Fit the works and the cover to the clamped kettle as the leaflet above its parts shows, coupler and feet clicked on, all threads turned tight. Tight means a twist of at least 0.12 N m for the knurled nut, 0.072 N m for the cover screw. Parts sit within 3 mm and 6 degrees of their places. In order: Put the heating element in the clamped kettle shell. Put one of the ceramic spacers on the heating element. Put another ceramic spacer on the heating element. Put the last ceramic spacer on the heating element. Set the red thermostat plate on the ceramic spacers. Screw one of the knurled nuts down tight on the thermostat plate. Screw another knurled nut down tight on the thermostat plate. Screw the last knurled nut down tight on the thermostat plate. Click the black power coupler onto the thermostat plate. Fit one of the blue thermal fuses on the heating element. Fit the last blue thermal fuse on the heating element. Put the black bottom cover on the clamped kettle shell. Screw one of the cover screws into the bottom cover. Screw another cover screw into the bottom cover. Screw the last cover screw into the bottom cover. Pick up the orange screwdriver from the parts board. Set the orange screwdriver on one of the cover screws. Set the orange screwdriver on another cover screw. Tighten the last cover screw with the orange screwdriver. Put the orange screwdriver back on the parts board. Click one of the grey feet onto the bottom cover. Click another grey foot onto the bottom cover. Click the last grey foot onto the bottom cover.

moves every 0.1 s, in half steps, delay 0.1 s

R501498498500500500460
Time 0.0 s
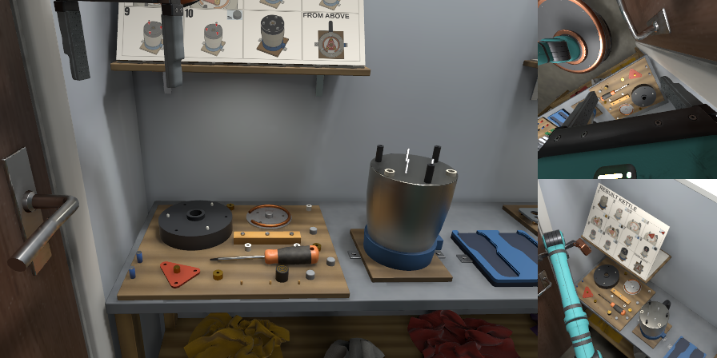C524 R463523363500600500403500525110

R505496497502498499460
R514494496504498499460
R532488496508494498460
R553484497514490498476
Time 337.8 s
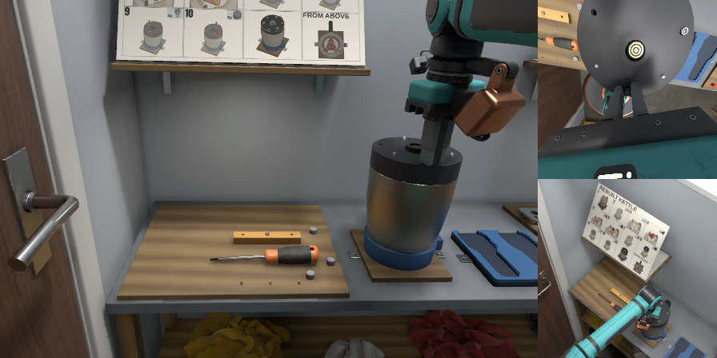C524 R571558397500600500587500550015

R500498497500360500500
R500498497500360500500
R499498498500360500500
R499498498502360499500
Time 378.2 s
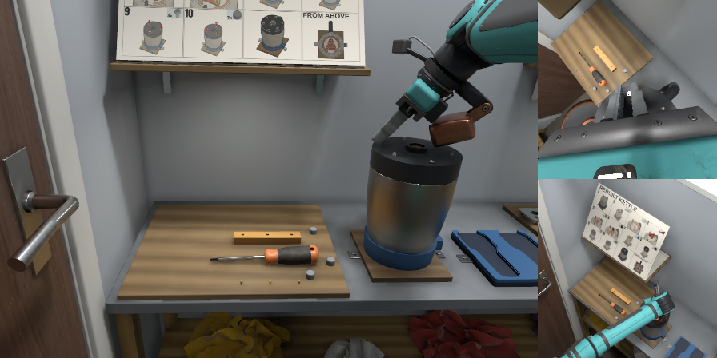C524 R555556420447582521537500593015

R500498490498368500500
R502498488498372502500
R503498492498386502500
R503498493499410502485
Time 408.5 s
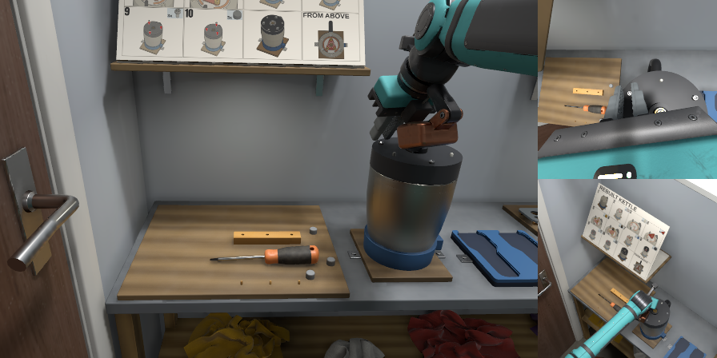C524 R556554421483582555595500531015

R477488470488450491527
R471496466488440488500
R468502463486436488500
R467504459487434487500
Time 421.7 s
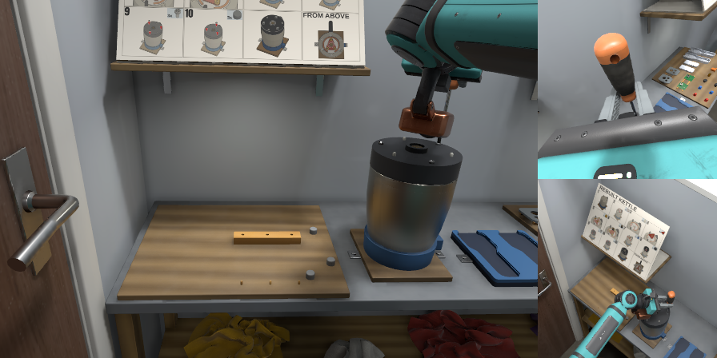C524 R585529422556540573579499439027

R502502499500530500500
R501502499501530501500
R503502497501532501500
R503502497501532501500
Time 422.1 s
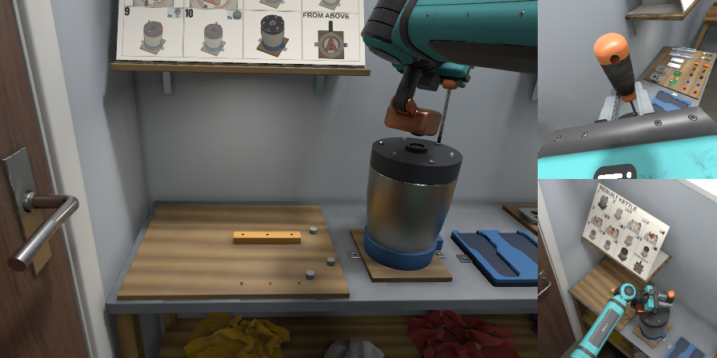C524 R585529422567540562568499427027

R503502497502532501500
R502502497502532501500
R502502497502532501500
R501502498500530500500
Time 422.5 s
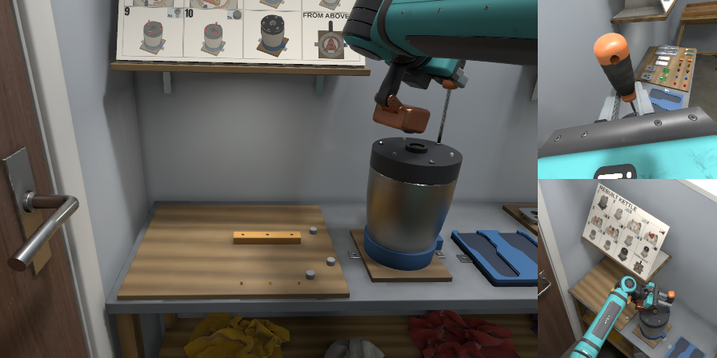C524 R586529422577540550555499416027

R501502498500522500500
hold
hold
hold
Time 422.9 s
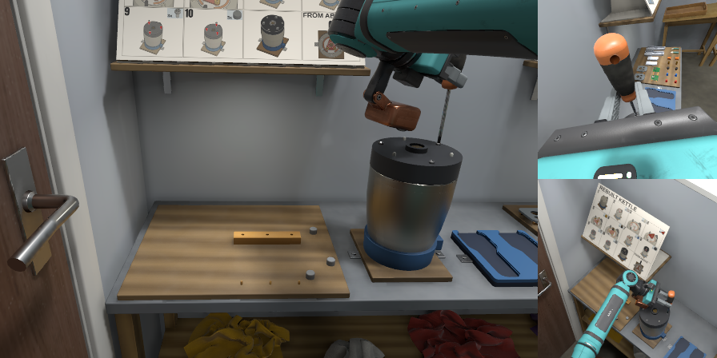C524 R586529422582540540544499410027

hold
R501496498
R501490498502502501500
R500482496
R497474492503498499500
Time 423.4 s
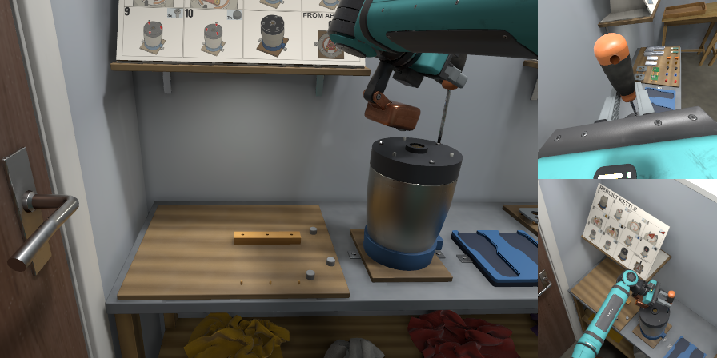C524 R586529422582541539544499410027

R491466482503492499500
R484464472503484499500
R480476463500474500500
R476480456500466500500
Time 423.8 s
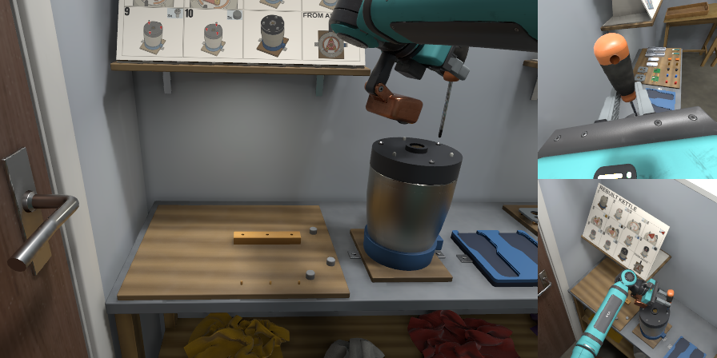C524 R585525420581540543547500412027

R473486447500460500500
R467490443500458500500
R466494441500456500500
R466498441500456500500
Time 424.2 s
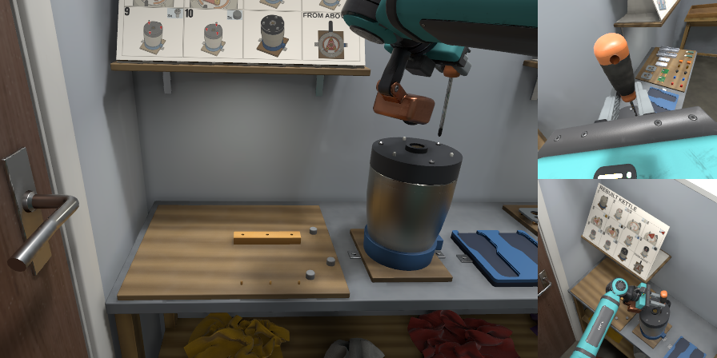C524 R580522412571540558564499423027

R468500443500458500500
R471506448501460501500
R474510456501466502500
R479514465500472500500
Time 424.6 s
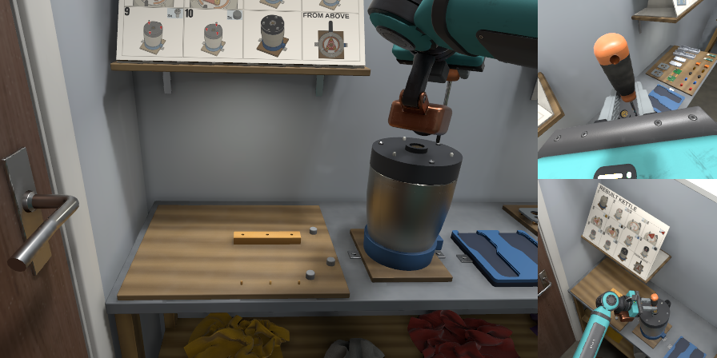C524 R575522403555540574580499441027

R486516478
R491516489500492500500
hold
R497506499
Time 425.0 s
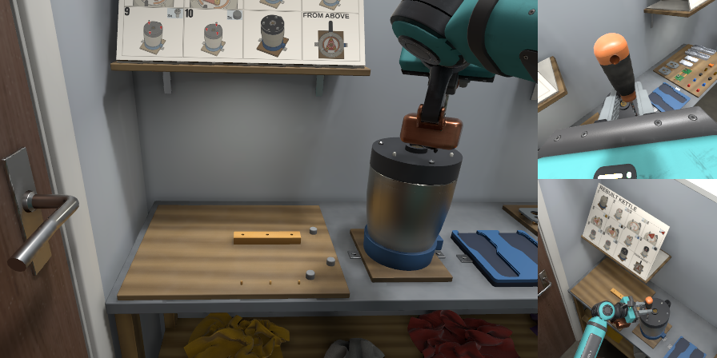C524 R573525398545540580587500451027

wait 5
R498500501
hold
R497500502
hold
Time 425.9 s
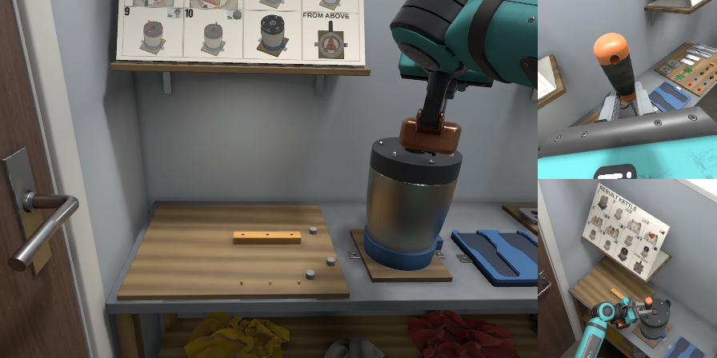C524 R573526398545540580587500451027

R498498501
hold
hold
R497500499498496501500
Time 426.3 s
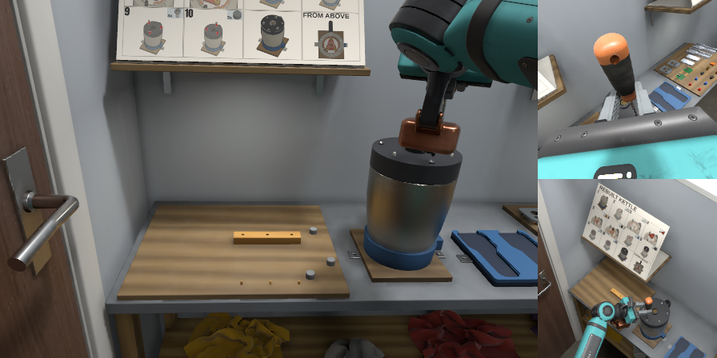C524 R572526398545540580587500451027

R497502499498494501500
R497506499498494501500
R498508501498494501500
R498510501
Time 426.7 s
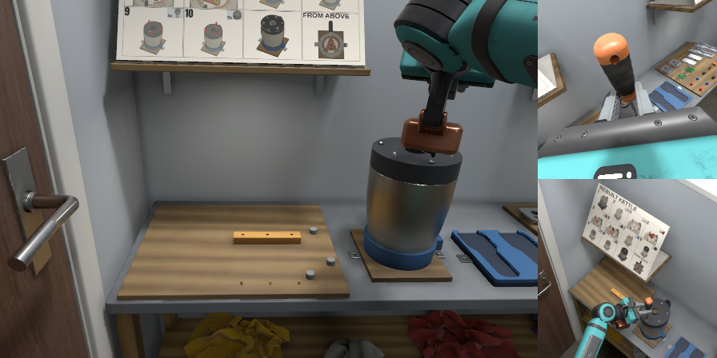C524 R572527398543541581588500453027

R498510501
R498510501
R498508501499502498500
R500506500500510500500
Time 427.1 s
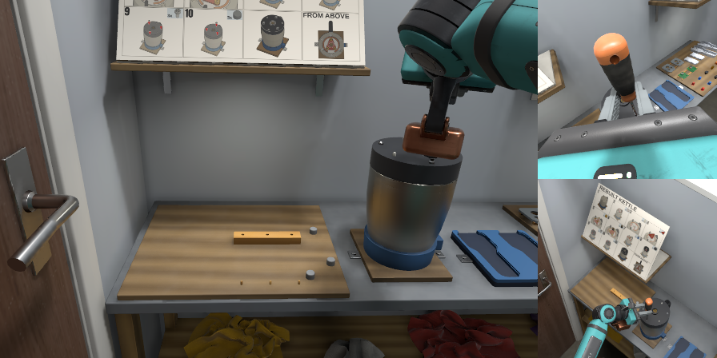C524 R572528398541542581589500455027

R499504498500518500500
R500504500498526501500
R500504500497530499500
R500504500498530501500
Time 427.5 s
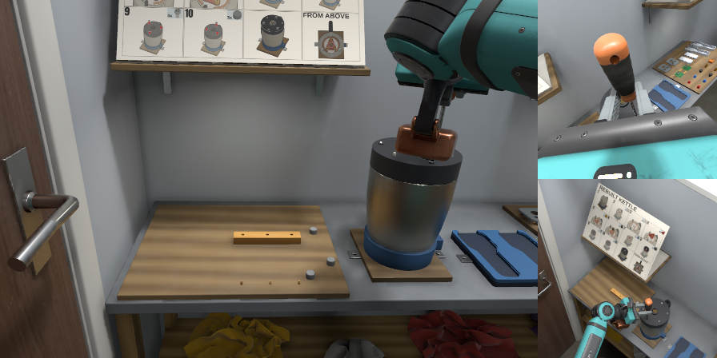C524 R572529398548541578585500448027

R500502500500530500500
R500502500501530502500
R500502500500532500500
R502502499500532500500
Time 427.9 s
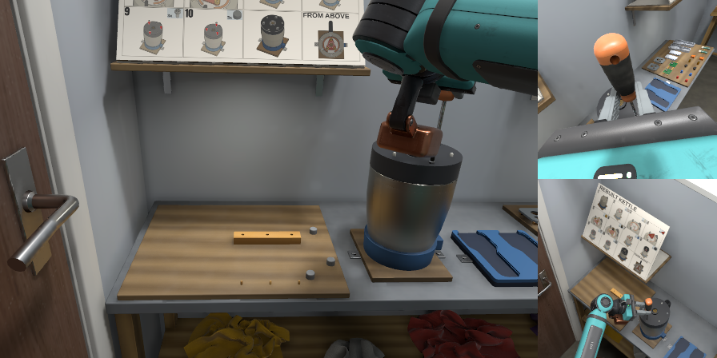C524 R573529398560541568575499434027

R500502497501532501500
R500502497501532501500
R500502497502532501500
R501502498502532501500
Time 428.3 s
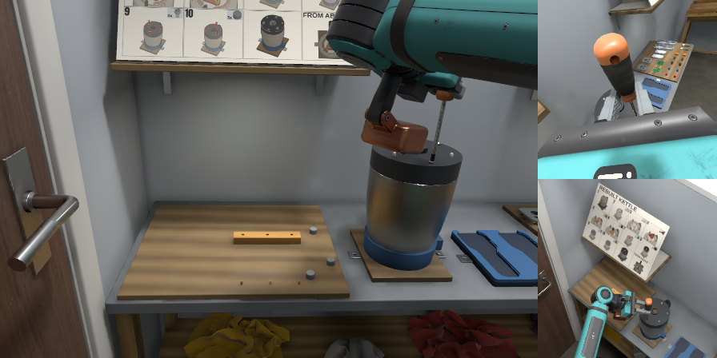C524 R573529398571541557563499422027

R501502498502532501500
R501502498502532501500
R501502498500532500500
R501502498502532501500
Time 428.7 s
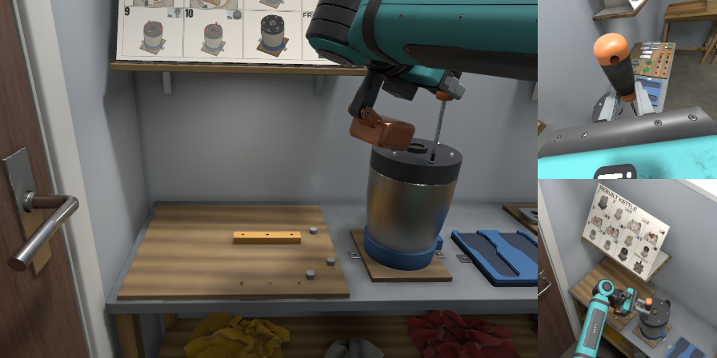C524 R573529398580541544548499412027

R499502497502530501500
R499502497502524501500
hold
hold
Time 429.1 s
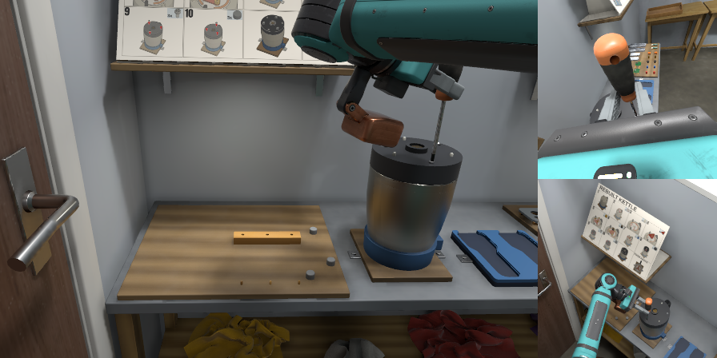C524 R573529397586541530534499406027

R501502498
R501502498501502503500
hold
R500498500
R500492500
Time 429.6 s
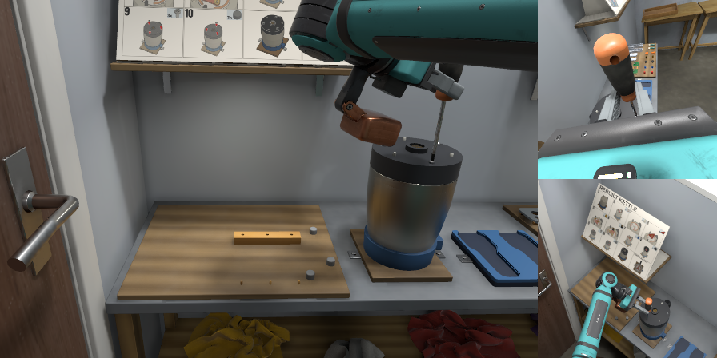C524 R573529397587541529532499405027

R498484499501500503500
R497472501502496501500
R492462506504488499500
R487464513503478499500
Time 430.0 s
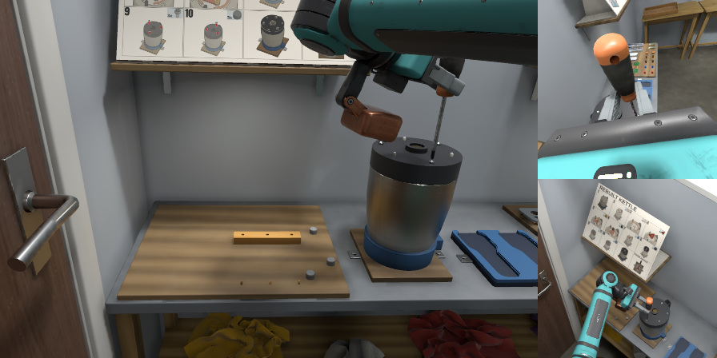C524 R573527398586542529533499405027

R482472521500464500500
R478478528500452500500
R475484537500440500500
R471488541500432500500
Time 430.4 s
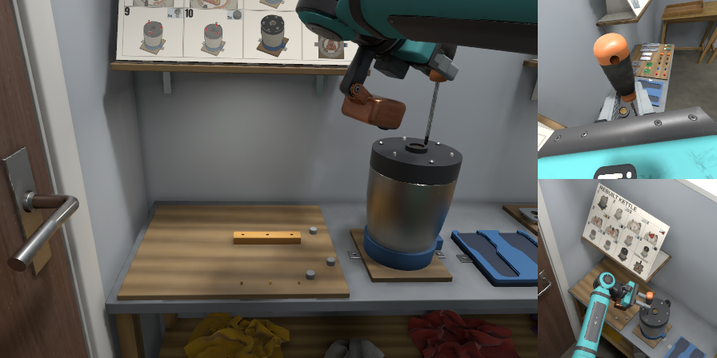C524 R570522402578542546551500414027

R468492546500428500500
R465494546502426501500
R465498547501424501500
R464500545500424500500
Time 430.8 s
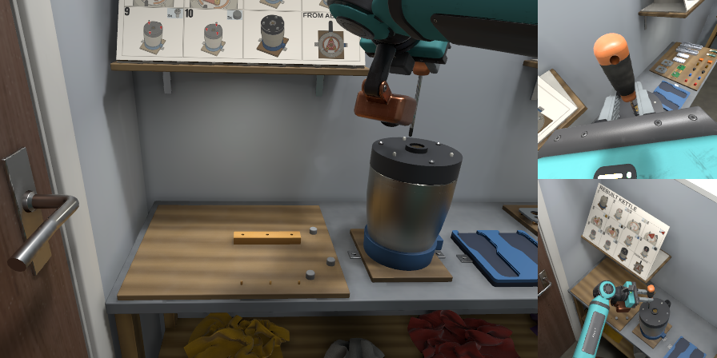C524 R565521410554542573581500441027

R466502544502426499500
R467502541502430499500
R469506537503438501500
R473510532502446501500
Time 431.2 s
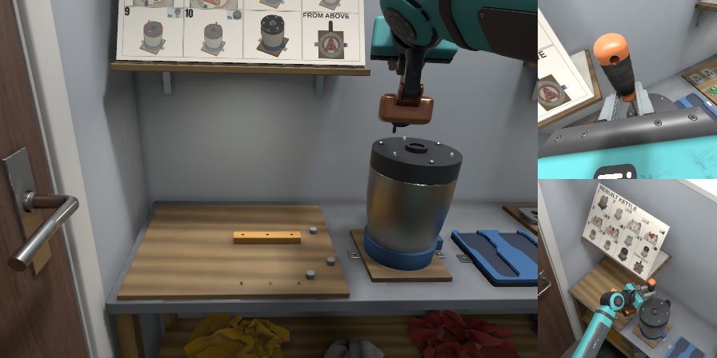C524 R560522417520542588598499478027

R480516526502458500500
R490518517502474500500
R496518510
hold
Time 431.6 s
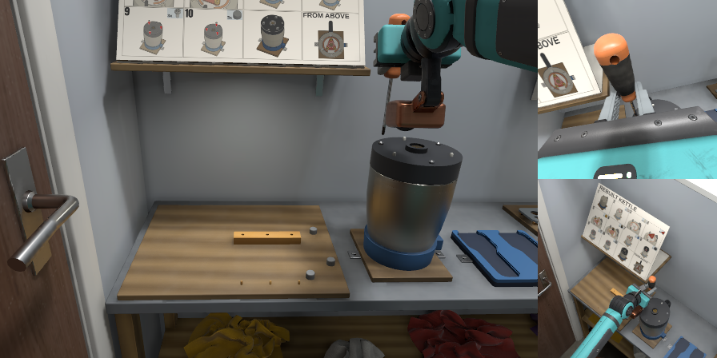C524 R557525421499542591600500501027

R500506500500498500500
hold
hold
hold
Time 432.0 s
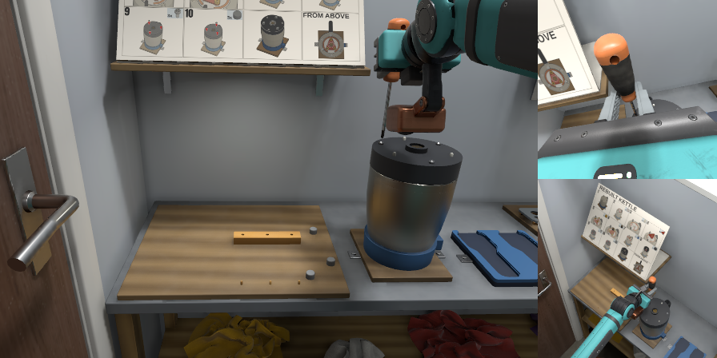C524 R557526422498541591600500502027

hold
R498498500
R494498500 B500498500
R492498500 B501497500
R490498498 B501495500
R486498500 B502494500
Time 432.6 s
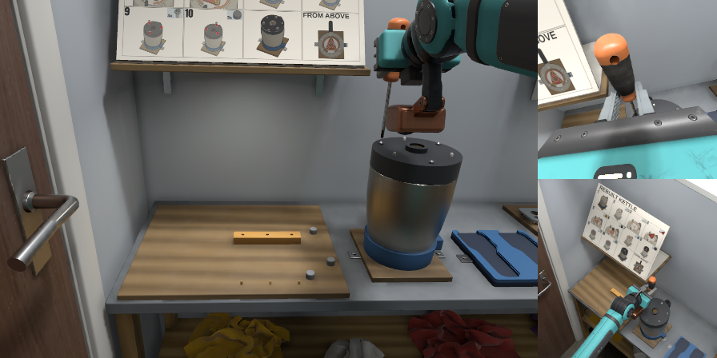C524 R557526421498541591600500502027

R482498500 B502492500
R478498500 B503491500
R476500499 B503490500
R472498497 B503489500
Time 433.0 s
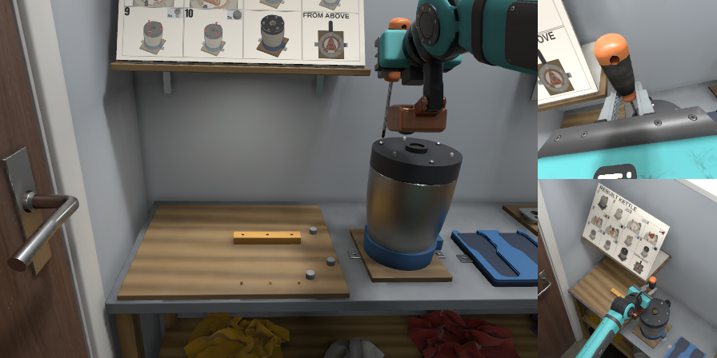C524 R557526422498542591600500502027

R468498499 B503488500
R466498499 B503486500
R464500499 B504485500
R462500499 B504485500
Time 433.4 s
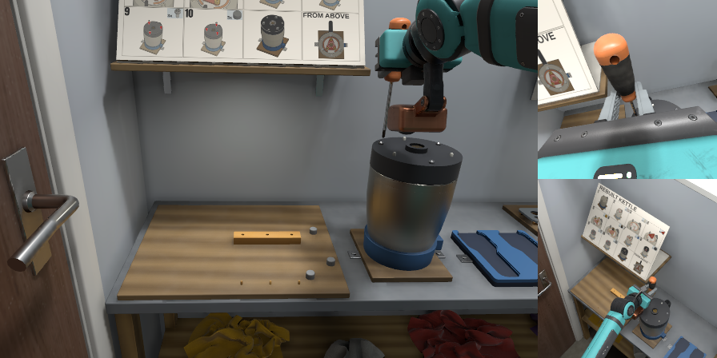C524 R557526421498542591600500502027

R460498499 B504484500
R458498499 B504484500
R458498499 B504483500
R456500499 B505483500
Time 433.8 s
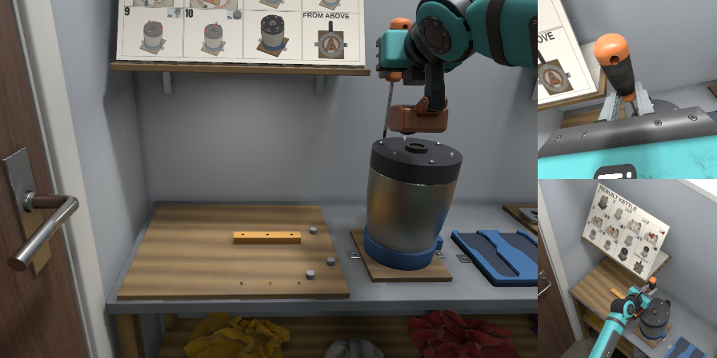C524 R558526421498542591600500502027

R456498499 B505482500
R456498499 B505482500
R456498497 B504482500
R456498497 B504483500
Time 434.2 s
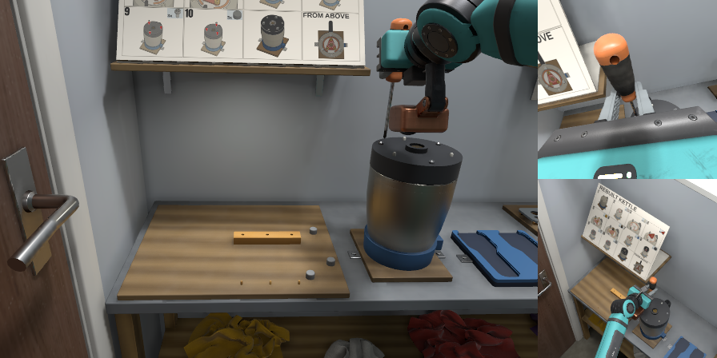C524 R558526421498542591600500502027

R456498497 B504483500
R456498499 B505483500
R458498499 B505483500
R460498499 B504484500
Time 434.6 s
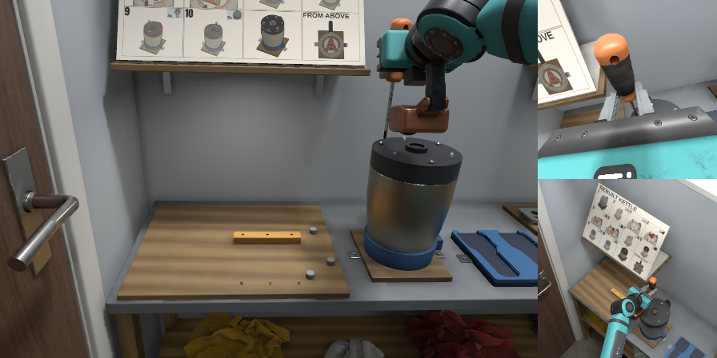C524 R558526421498542591600500502027

R462498499 B503486500
R464498497 B503487500
R466498499 B504487500
R470498499 B504488500
